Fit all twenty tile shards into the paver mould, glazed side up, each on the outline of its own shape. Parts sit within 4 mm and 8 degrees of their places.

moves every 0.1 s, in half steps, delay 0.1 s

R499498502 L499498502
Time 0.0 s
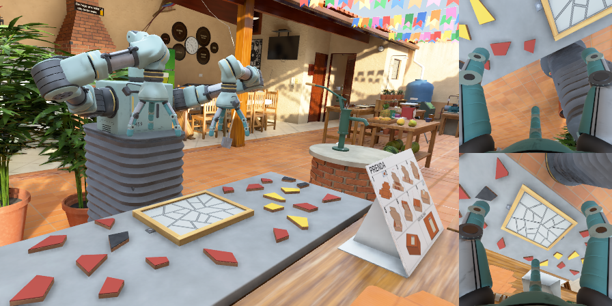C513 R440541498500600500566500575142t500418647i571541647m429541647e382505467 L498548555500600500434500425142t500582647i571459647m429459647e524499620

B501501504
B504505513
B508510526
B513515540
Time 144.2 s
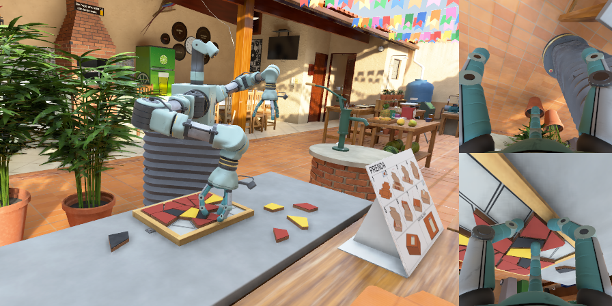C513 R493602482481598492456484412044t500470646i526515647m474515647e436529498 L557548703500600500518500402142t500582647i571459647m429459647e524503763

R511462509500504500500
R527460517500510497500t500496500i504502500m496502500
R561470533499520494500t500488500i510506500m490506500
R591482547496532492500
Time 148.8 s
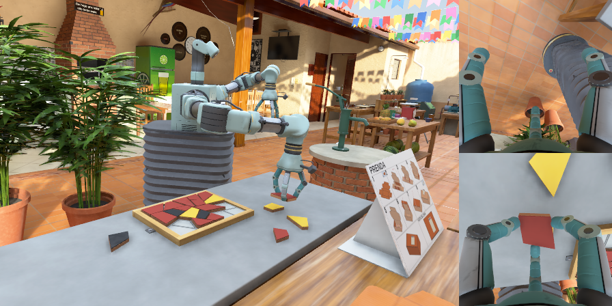C513 R548594511493600497402493482054t500465646i531517646m470517646e480529496 L557548703500600500518500402142t500582647i571459647m429459647e523503763

R348498441497490513500
R348498441497490513500
R350500442497490513500
R357502446498490512500
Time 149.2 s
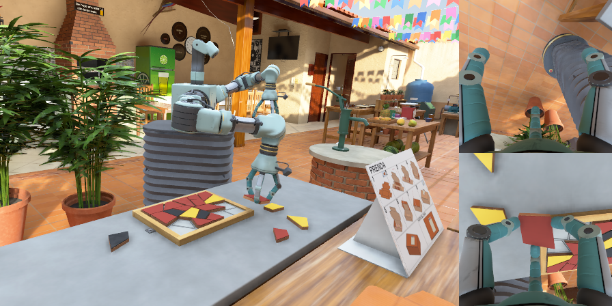C513 R523594501487599495404486477054t500465646i531517646m470517646e458529494 L557548703500600500518500402142t500582647i571459647m429459647e523503763

R372504450498492512500
R400506463499494510500e423502511
R431506474e449504512
R462504486
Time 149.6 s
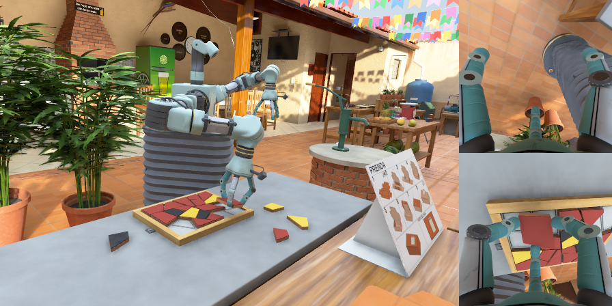C513 R503595494481598494406480473054t500465646i531517646m470517646e443529496 L557548703500600500518500402142t500582647i571459647m429459647e524504763

R481500495499498502500i493495498m506499499
R493498499
hold
hold
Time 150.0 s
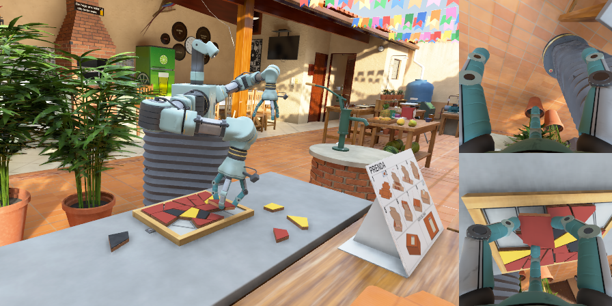C513 R500596492480598493406479472054t500465646i531517646m470517646e441529496 L558548703500600500518500402142t500582647i571459647m429459647e524503763

hold
hold
R499496504
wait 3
R500504503
R500514503500500503500t500504499i494496498m505498499
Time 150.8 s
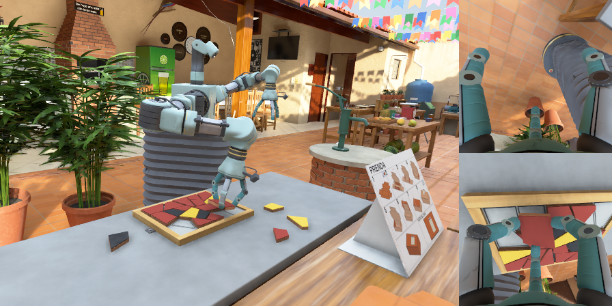C513 R500596493480598493406479472054t500465646i531517646m470517646e441529496 L557548703500600500518500402142t500582647i571459647m429459647e524503763

R499522502m504499499
R499526502i495497499
R499520502t500503500m503499500
R499516502t500502500i496498499m502499500
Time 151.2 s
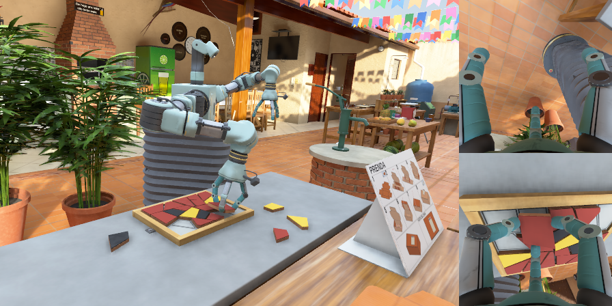C513 R500600493479598493407478472054t500465646i531518646m470518646e443529496 L558548703500600500518500402142t500582647i571459647m429459647e524503763

Rt500501500i499499500m501500500
Rt500499500i501500500m500500499
Rt500498500i502501500m498501500
Rt500497500i502501500m497502500
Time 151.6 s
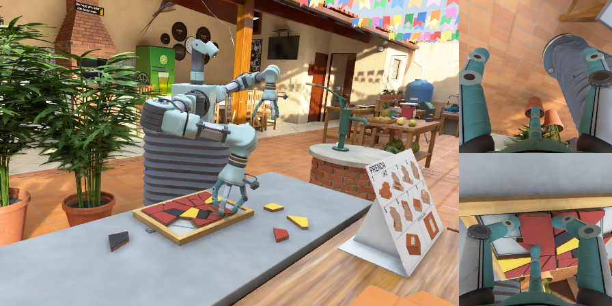C513 R500602493479598493407478472056t500464647i532518647m469518646e443530496 L557548703500600500518500402142t500582647i571459647m429459647e524503763

Ri502501500
Rt500498500
hold
R497494503t500499500
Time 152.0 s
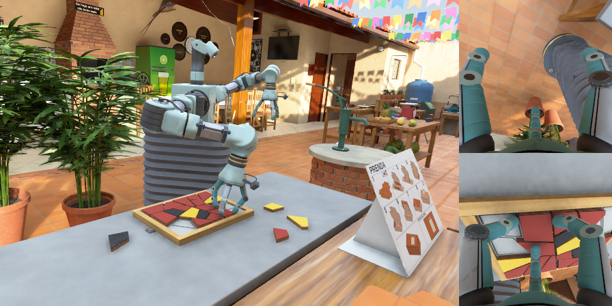C513 R500602493479598493407478472061t500462647i534519647m467519646e443530496 L557548703500600500518500402142t500582647i571459647m429459647e524503763

R497484503
R500472503500498500500m499500500
R509464508501496498500
R526462516503492497500t500501500i499500500m501500500
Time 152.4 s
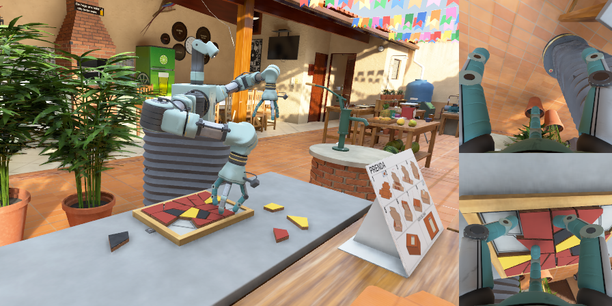C513 R500599493479598493407478471062t500461647i534519647m466519646e443529496 L557548703500600500518500402142t500582647i571459647m429459647e524503763

R554472535505484494500t500504499i495497499m505497499
R583484551508474491500t500502500i498499500m501499500
R605492564510466488500t500504499i495498499m504498499
R617496572510464485500t500499500i501501500m499501500
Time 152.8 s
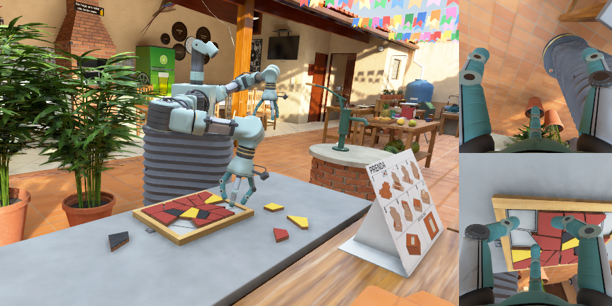C513 R512596500484599495410483459056t500464646i531518646m469518646e452529495 L557548703500600500518500402142t500582647i571459647m429459647e524503763

R622500576511462483500
R622502576510462482500m498501501
R616506571510464482500
R604510566508468484500e593498510 Le501498498
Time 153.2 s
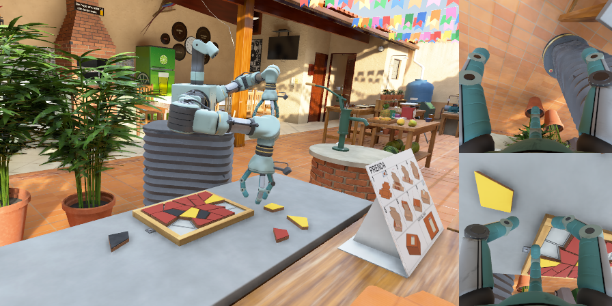C513 R532596511494600498420494440058t500463646i532519646m468519646e468529495 L558548703500600500518500402142t500582647i571459647m429459647e524503763

R580514551506476487500
R556516536502482491500
R530512520
hold
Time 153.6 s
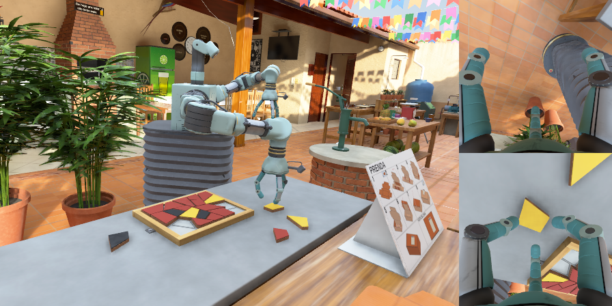C513 R544599518499600500427499431059t500463646i532519646m467519647e478529496 L558548703500600500518500402142t500582647i571459647m429459647e523503763

R502500504501498498500
R499498502
hold
hold
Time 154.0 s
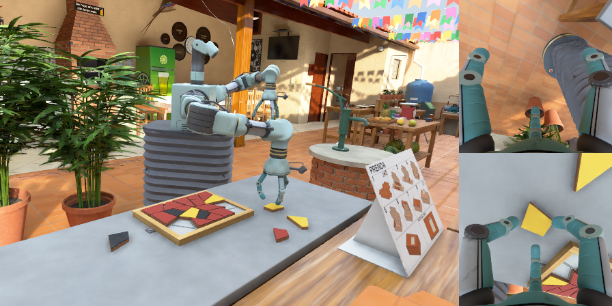C513 R544600518500600500428500431059t500463646i532519646m467519647e478529496 L557548703500600500518500402142t500582647i571459647m429459647e523503763

R497518500
R496536499
R496544499
R497536500t500503500i497498500m504498500
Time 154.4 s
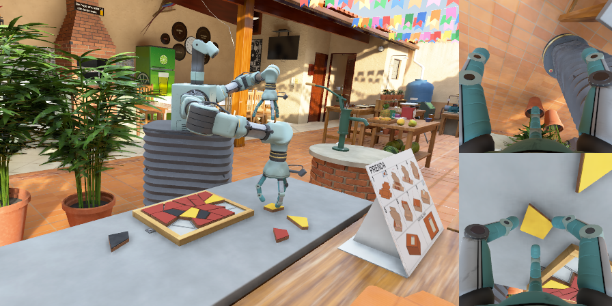C513 R544604518500600500428500431059t500463646i532519646m467519647e479531496 L557548703500600500518500402142t500582647i571459647m429459647e523503763

R497520500t500504500m504497500
R497508500i496498500m504497500
Rt500504501i497498501m504497500
Rt500504501i497498501m505498500
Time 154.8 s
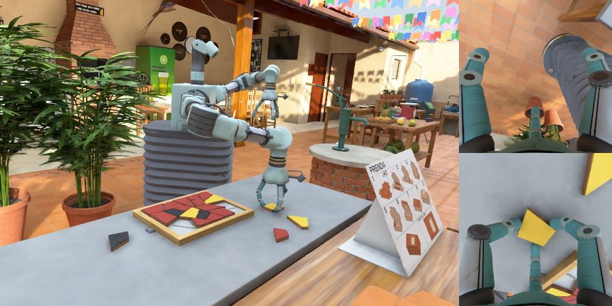C513 R544607518500600500428500431050t500467646i529517646m472516647e479531496 L557548703500600500518500402142t500582647i571459647m429459647e523503763

Rt500504500i496498500m505498500
Rt500502499i497498499m503499499
Rt500505498i493496497m506496497
R499496502i492495497m507495497
R499484502
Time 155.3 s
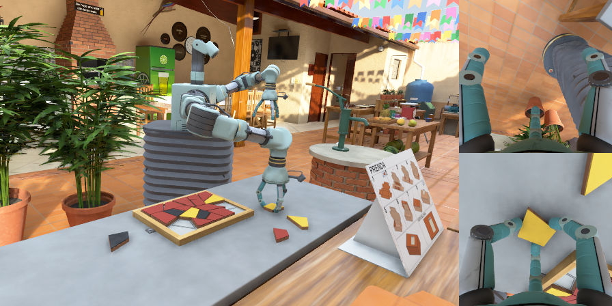C513 R544607518500600500428500431047t500469647i527516647m473515646e479531496 L557548703500600500518500402142t500582647i571459647m429459647e523503763

R499468502498502499500i493496498m507497498
R496454499498510499500t500505498
R490446497498526499500
R478444492497552500500
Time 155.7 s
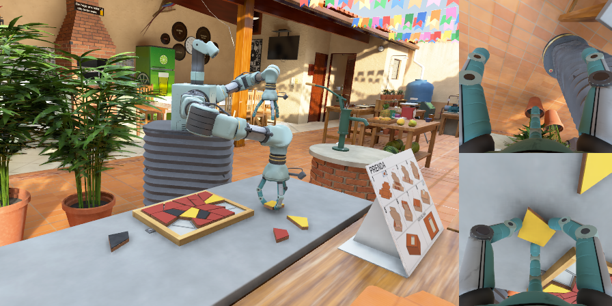C513 R544603518500600500426500433046t500469646i527516646m473515646e477530496 L557548703500600500518500402142t500582647i571459647m429459647e523503763

R469446487496580502500
R459460481494602501500
R456476481493614499500
R453488479493618499500
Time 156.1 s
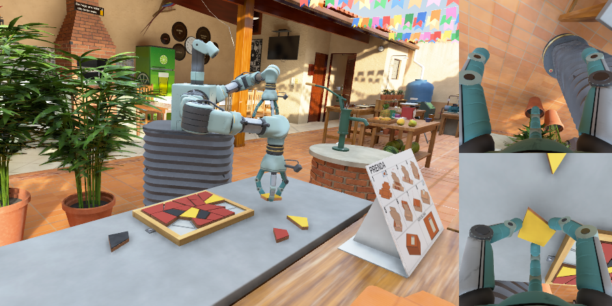C513 R539595515500600498404499471046t500469646i527516646m473515646e471529495 L557548703500600500518500402142t500582647i571459647m429459647e523503763

R454494480491620498500
R453496479491622498500
R453498479491622495500
R453498479491622495500
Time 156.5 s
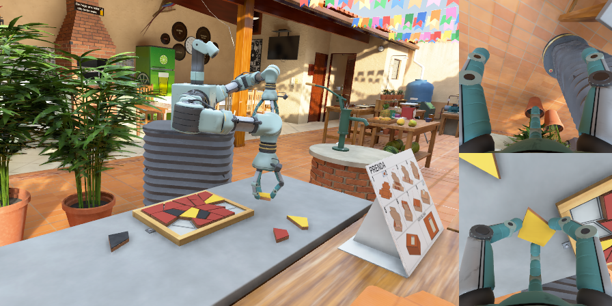C513 R532595512498600494407500537046t500469646i527516647m473515646e465529494 L557548703500600500518500402142t500582647i571459647m429459647e523503763

R453498479490622494500
R454496480490622494500
R453498479489622491500
R453498479488622490500
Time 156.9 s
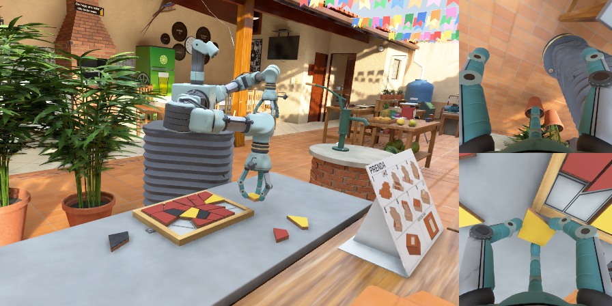C513 R524595508496599491451506587046t500469646i527516647m473515646e458529494 L557548703500600500518500402142t500582647i571459647m429459647e523503763

R453498479488622490500
R453498479486620488500e462506502 Le501498498
R454498480487620487500
R457500480487612487500
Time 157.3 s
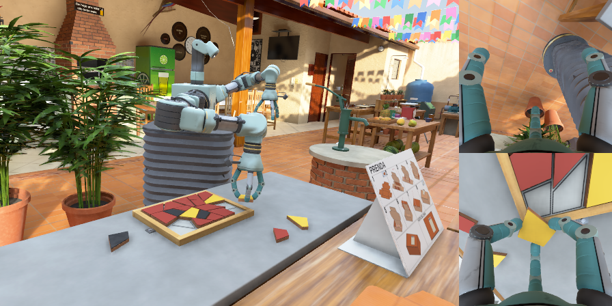C513 R517595504494599487517514598046t500469646i527516647m473515646e451529495 L557548703500600500518500402142t500582647i571459647m429459647e523503763

R460504482489602488500
R469506487491580489500
R478508492494556492500
R487506497497532495500
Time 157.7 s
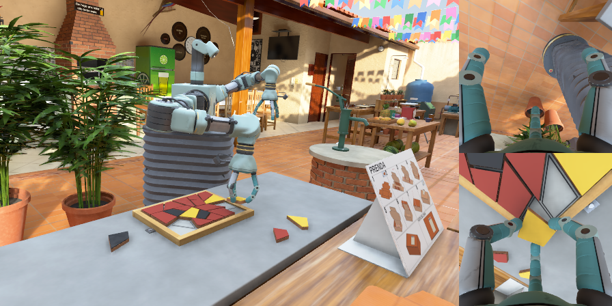C513 R511596501493599484566516573046t500469646i527516647m473515646e446529495 L557548703500600500518500402142t500582647i571459647m429459647e523503763

hold
hold
hold
hold
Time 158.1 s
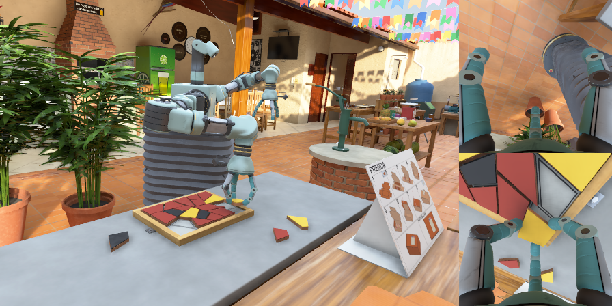C513 R510597501493598484573516566046t500469646i527516647m473515646e446529495 L557548703500600500518500402142t500582647i571459647m429459647e523503763

R499504502499498502500t500504499i493497498
R500512503496498502500i493498498m505497498
R500520503t500503499i494498498
R500522503m505498499
R499520502t500503500m505498499
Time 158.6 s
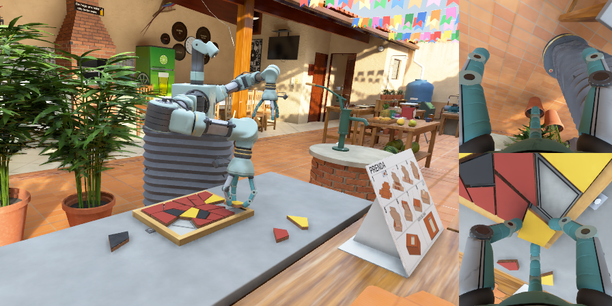C513 R510600501492598482572518567047t500469646i527516646m473515646e447529495 L557548703500600500518500402142t500582647i571459647m429459647e523503763

R499514502t500502500i496498499m504499499
Rt500501500i499499500m501499500
Rt500499500i501500500m499500500
Rt500498500i502501500m498501500
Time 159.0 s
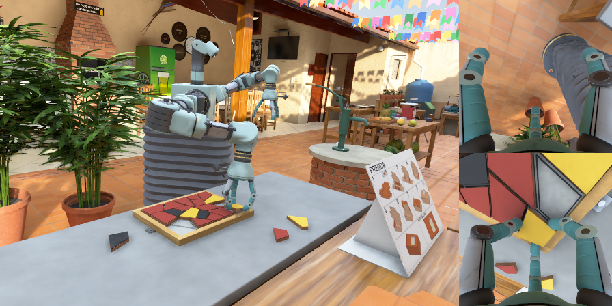C513 R510602501492598482572518567048t500468647i528516647m472515647e447530495 L557548703500600500518500402142t500582647i571459647m429459647e523503763

Rt500497500i502502500m498501500
hold
Ri502501500m498502500
hold
R499496502
R499486502
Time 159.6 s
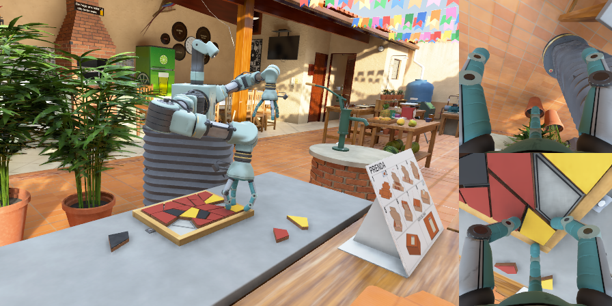C513 R510602501492598482572518567054t500465647i530518647m469517647e447529495 L557548703500600500518500402142t500582647i571459647m429459647e523503763

R500472500t500499500
R506462492502494501500
R517458480504484501500t500499500i501500500
R542470457509468502500
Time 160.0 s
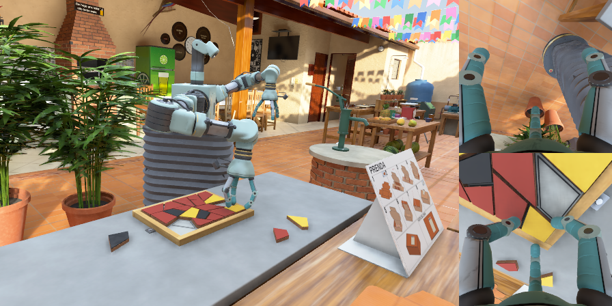C513 R511598500492598483571518568055t500464647i531518647m469517647e447529495 L557548703500600500518500402142t500582647i571459647m429459647e523503763

R564482433513452503500
R582492415516438503500
R591496404517432501500
R595500399516428500500
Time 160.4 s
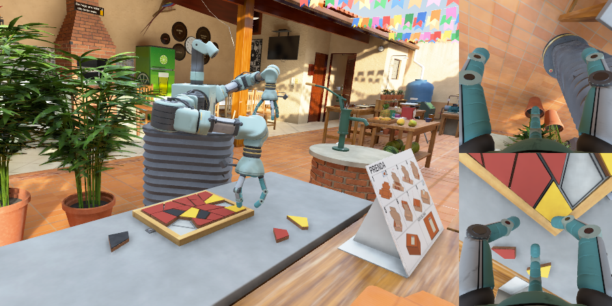C513 R521596490494599489551513585056t500464647i531518647m469517647e456529494 L557548703500600500518500402142t500582647i571459647m429459647e523503763

R593502401515426497500
R590506405514430496500
R581508416512436495500e608500512 Le501498498
R562514435508450496500 Le504504498
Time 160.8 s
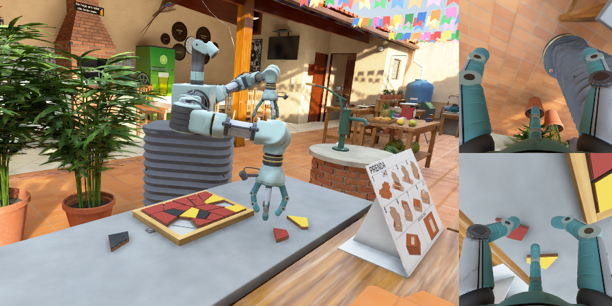C513 R536597474498600497514503599056t500464647i531518647m469517647e472530495 L557548703500600500518500402142t500582647i571459647m429459647e523503763

R544514453505464497500
R522510474
hold
hold
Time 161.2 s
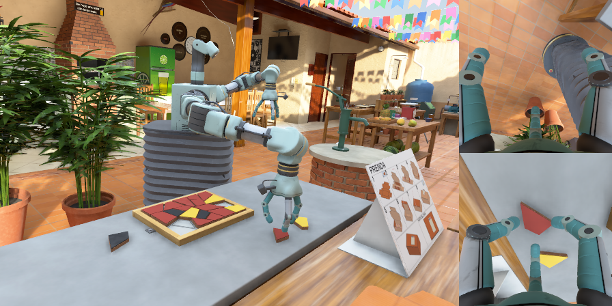C513 R543599466500600501494499600056t500464647i531518647m469517647e481530497 L558548703500600500518500402142t500582647i571459647m429459647e523503763

hold
hold
hold
R499518504
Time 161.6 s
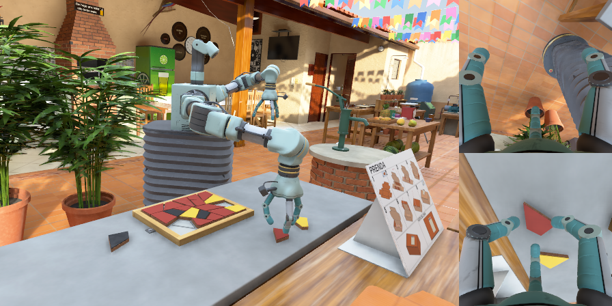C513 R544600466500600500494500600056t500464647i531518647m469517647e481530497 L557548703500600500518500402142t500582647i571459647m429459647e523503763

R499538504498498499500
R499544504
R499536504t500504500i496498500m504498500
R497520503t500505500m505498500
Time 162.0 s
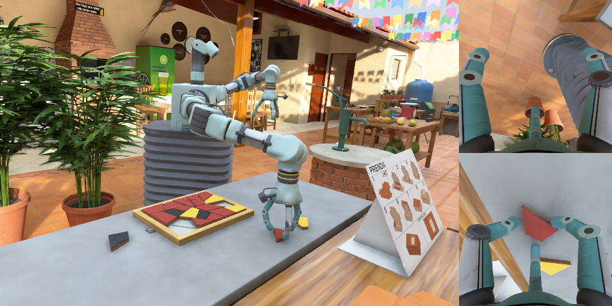C513 R544606466500600500493500600055t500464647i531518647m469517647e481532497 L557548703500600500518500402142t500582647i571459647m429459647e523503763

Rt500505500i496497500m505498500
Rt500505500i496497500m505498500
R499496502t500505500i496497500m505497500
Rt500501499i498499499m502499499
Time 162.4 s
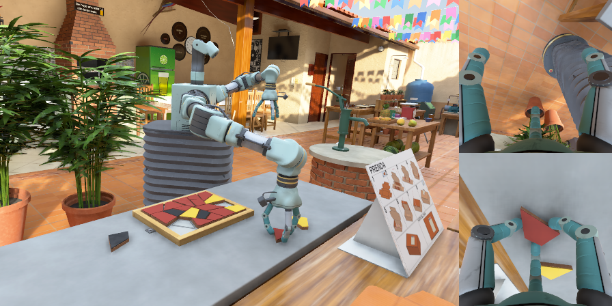C513 R544607466500600500493500600045t500470647i527516647m474515647e481532497 L557548703500600500518500402142t500582647i571459647m429459647e523503763

Rt500504499i494497498m505497498
Rt500505498i492495497m507496497
R497494503i492496497
R497480503
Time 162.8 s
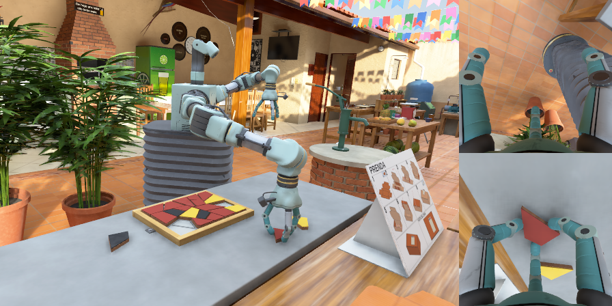C513 R544607466500600500493500600043t500471646i527515646m475514646e482532497 L557548703500600500518500402142t500582647i571459647m429459647e523503763

R495466503
R482454503500492500500i493496498m507498498
R462448505501480498500
R421444507504460495500
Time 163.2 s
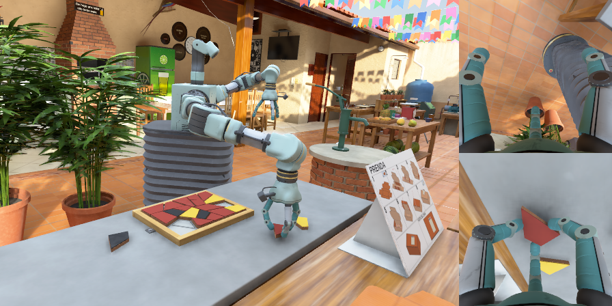C513 R542602466501600500489500599043t500471646i526515646m475514646e478530496 L558548703500600500518500402142t500582647i571459647m429459647e523503763

R383446509506440492500
R349458512509422489500
R334472515510412488500
R325484516509408486500e333504519
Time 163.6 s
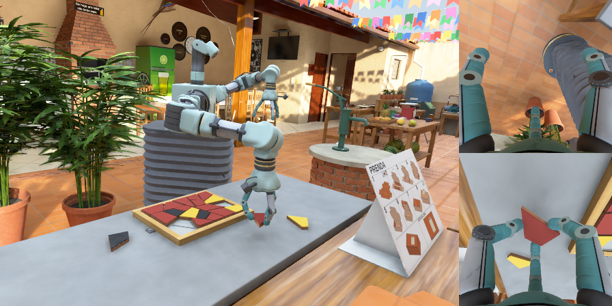C513 R521595468505600505453498588043t500471646i527515646m475514646e454529494 L557548703500600500518500402142t500582647i571459647m429459647e523503763

R325492516507408485500e338504529
R325498516507408482500e340502541
R328500515505408481500e357498547
R335502513504412480500
